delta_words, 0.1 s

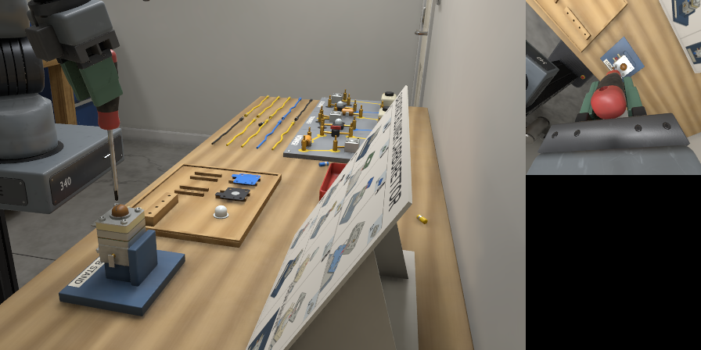R -205 129 627, 20 96 21, 72 0 -70, 33. Base. Camera 1221, 0 36 93, 100 -1 0

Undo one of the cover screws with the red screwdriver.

R left 4 away 5 cw 30 close 33 B500500500
